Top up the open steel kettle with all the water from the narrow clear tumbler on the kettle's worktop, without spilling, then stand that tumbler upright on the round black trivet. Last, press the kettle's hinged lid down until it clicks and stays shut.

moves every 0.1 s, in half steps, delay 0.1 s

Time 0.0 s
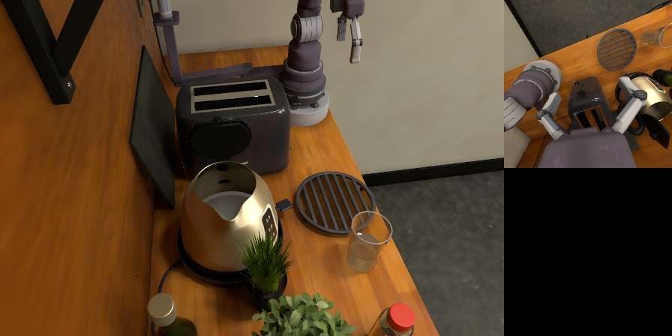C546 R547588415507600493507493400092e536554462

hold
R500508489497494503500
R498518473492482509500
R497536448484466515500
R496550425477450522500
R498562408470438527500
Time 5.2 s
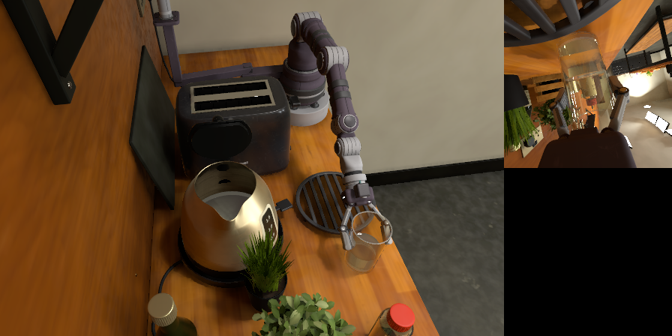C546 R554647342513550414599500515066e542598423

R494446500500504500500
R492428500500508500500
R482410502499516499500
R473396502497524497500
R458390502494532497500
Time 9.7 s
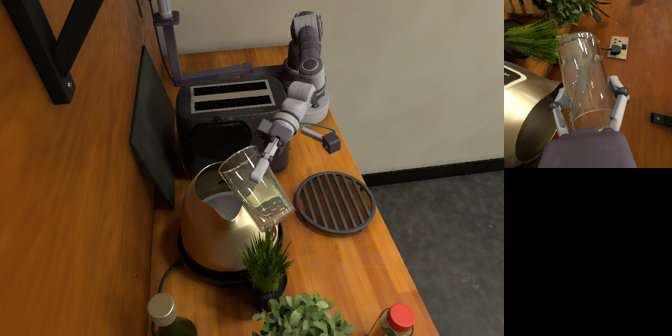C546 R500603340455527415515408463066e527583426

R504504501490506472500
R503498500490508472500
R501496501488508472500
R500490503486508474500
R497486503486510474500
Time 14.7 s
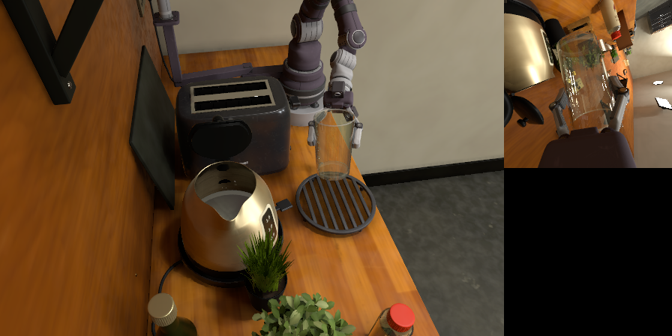C546 R538610372482533407597488478066e541561446

R551620533533466514500
R535620524523478508500
R520610516514486505500
R510590510
R503570506
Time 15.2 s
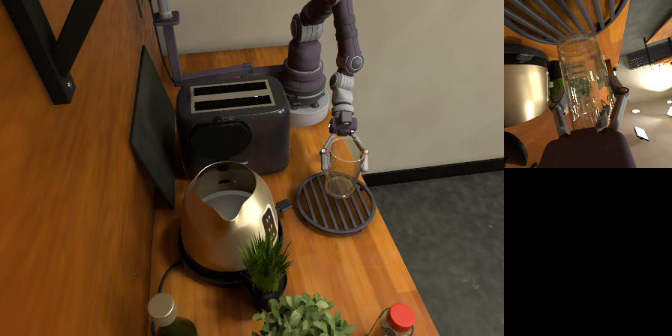C546 R546632377496548412600499495066e543567439

R500548503
R500532503
R501518501
R500508500501500499525
hold
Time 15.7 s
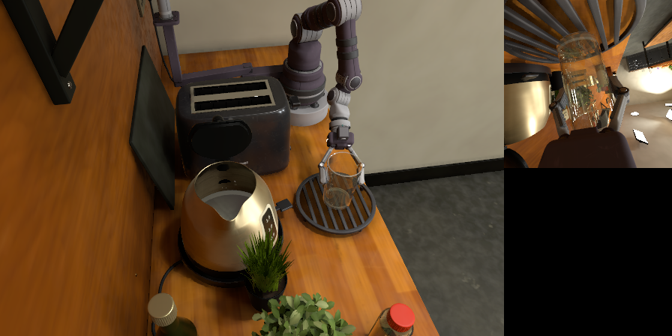C546 R547642378497549413600500497066e546575433

R500502500
hold
hold
hold
hold
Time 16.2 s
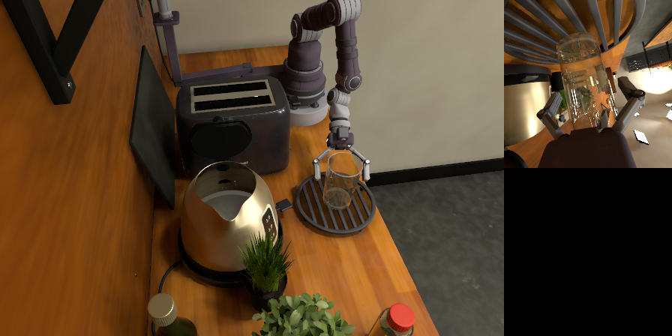C546 R547643378497550413600500497092e546575432

hold
hold
hold
R500476503
R500450508501502501500
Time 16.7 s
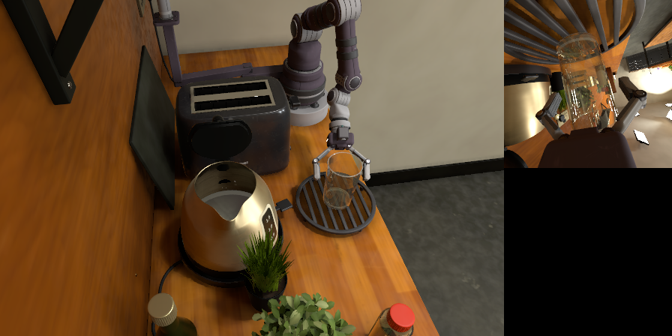C546 R547642378497550413600500497092e546575432

R501416514501504501500
R498392517501508501460
R489374520503512500460
R480366522503516500460
R461368521504520498500
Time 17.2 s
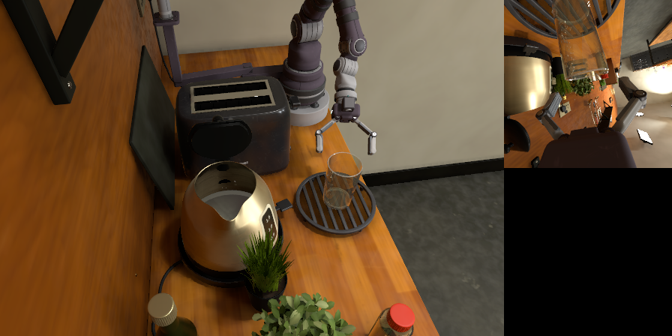C546 R546623381493551414600500492091e542562445

R443374518506524500460
R417388513506528500460
R398404510506528500460
R380424503504530498460
R370442499504528498460
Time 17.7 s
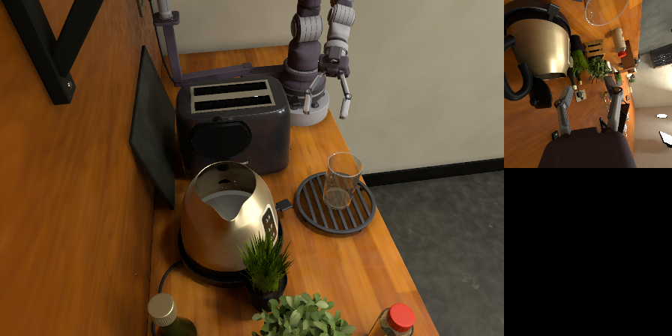C546 R531599385479555419597500474050e535554464

R364464494504528498460
R365478490503526500464
R378496485503524500500
R395506484500520500500
R417514483500514500500
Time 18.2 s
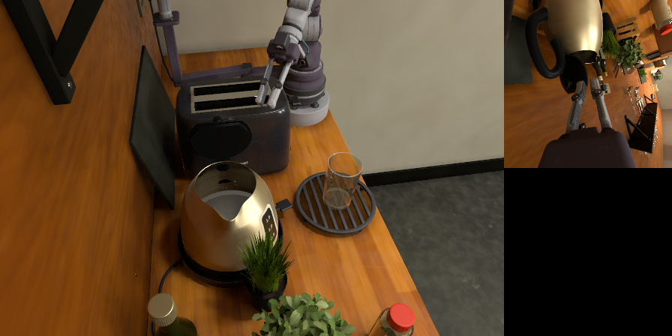C546 R504593383465558426590500457005e533554464

R439516484500510500500
R464514489
R483508495499504501500
hold
hold
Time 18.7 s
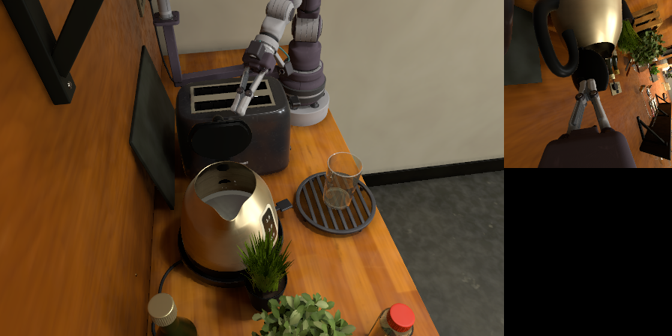C546 R494595381461558428588500452000e531555457

hold
R504502484
R506504467
R508506456501500499500
R508506450
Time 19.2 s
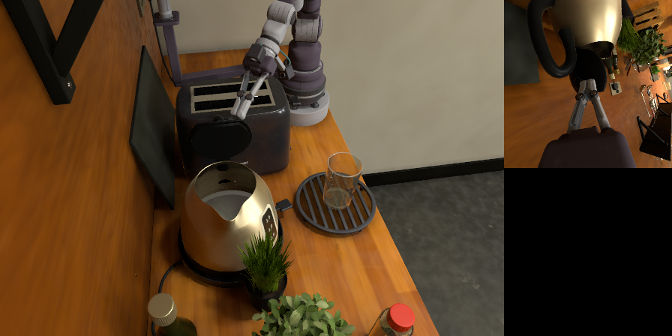C546 R495596378460557428587500451000e531556455

R509508443504500498500
R512514437504500498500
R514526432506500497500
R513538430506500497500
R512548437506500497500
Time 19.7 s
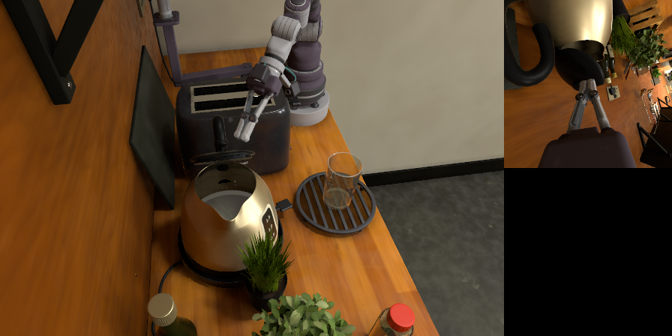C546 R497599365461560430587500451000e530561444

R509552449506500497500
R507548463
R503544476503498497500
R502538483503500497500
R501534490
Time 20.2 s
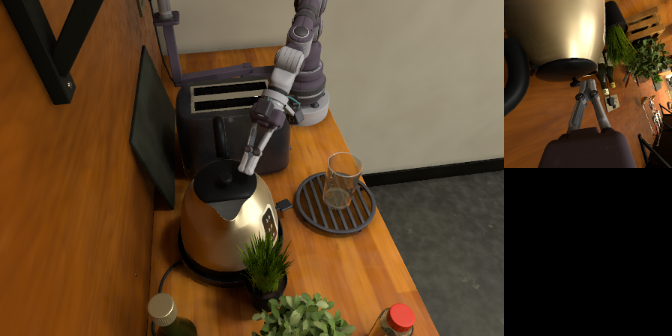C546 R498609356462563432587500451000e529571434

R503530494
R500526497
R501518499
hold
hold
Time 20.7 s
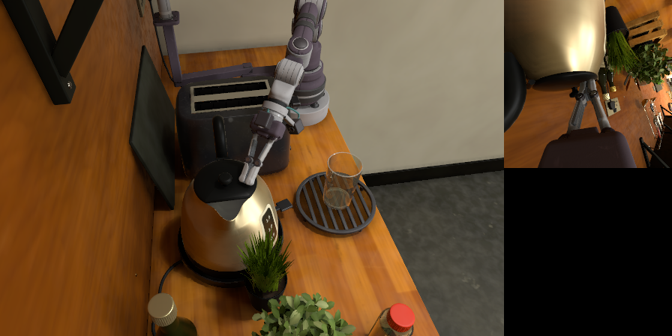C546 R498613355462563432587500451000e529573432

hold
R505486507
R511458518501498499540
R520426537499498501540
R528406556494500503540
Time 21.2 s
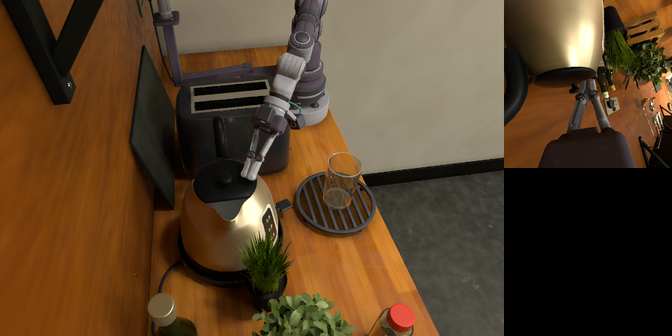C546 R499611356463564433587500451000e529572433

R535408565493500505540
R535418568490500505540
R531434561492500503540
R526450551493500505540
R515470533497500503540
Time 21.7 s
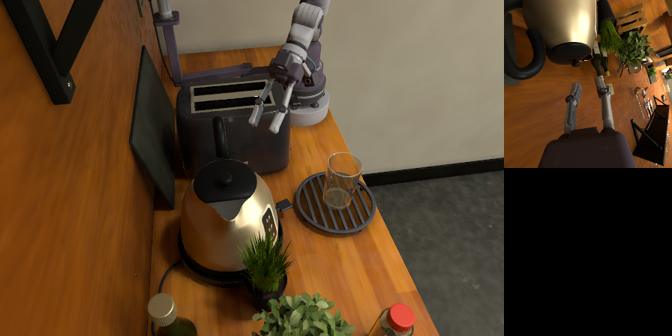C546 R506593368461559429588500452026e534559448

R509484517499500501540
R503494506500500500540
R501498501500500500540
hold
hold
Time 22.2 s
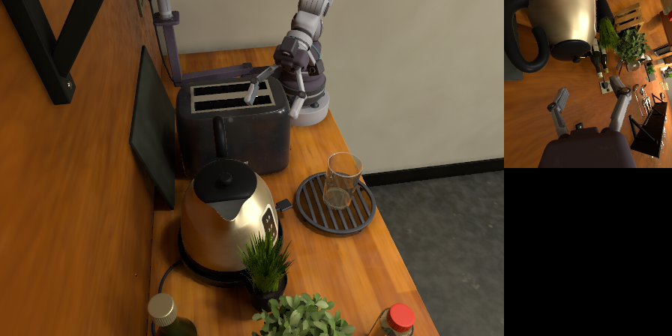C546 R508589372461557428588500452074e534557452

hold
hold
hold
hold
hold
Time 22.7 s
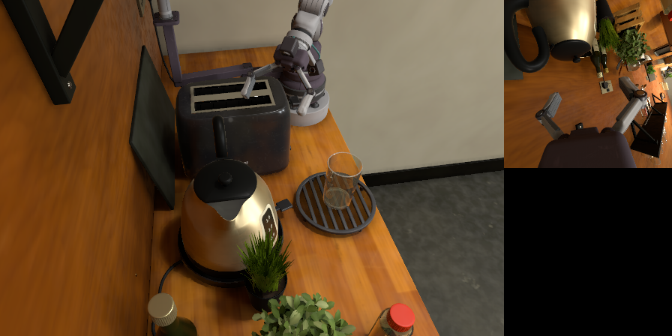C546 R508589372461557428588500452092e534557452

hold
hold
hold
hold
hold
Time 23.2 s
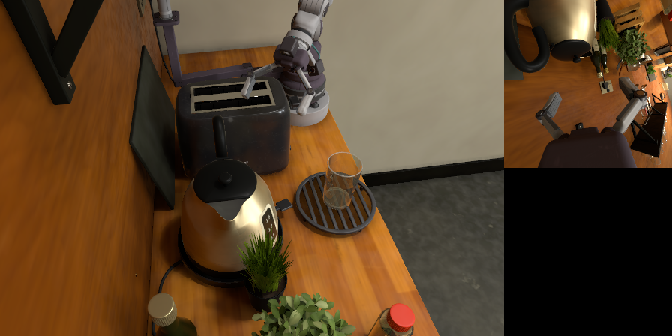C546 R508589372461557428588500452092e534557452

hold
hold
hold
hold
hold
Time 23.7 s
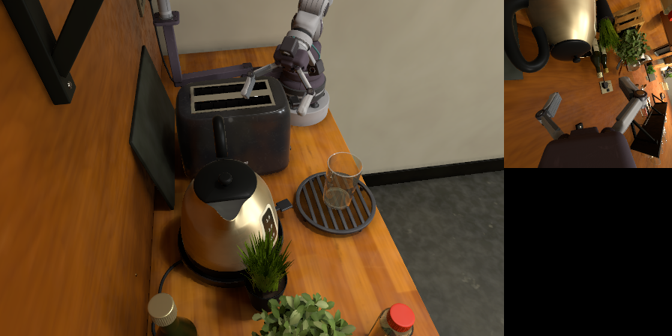C546 R508589372461557428588500452092e534557452

done
